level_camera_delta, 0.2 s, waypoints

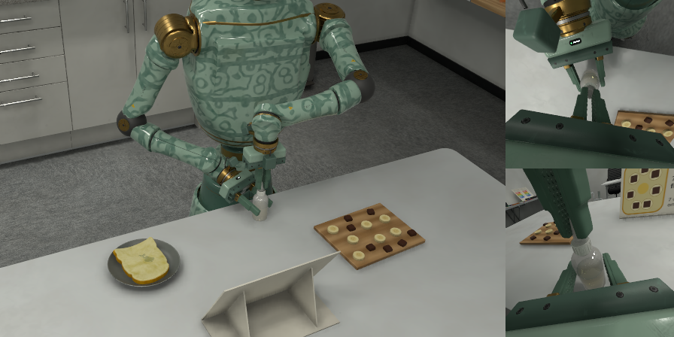R 90 1132 1519, 74 30 -60, -63 -1 -78, 48. L 84 1057 1525, -1 100 0, 92 1 40, 9. Base. Camera 1176, 3 55 83, 100 -6 0

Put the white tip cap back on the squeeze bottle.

R501501499500500500532 L500500500500501500521 B500500500
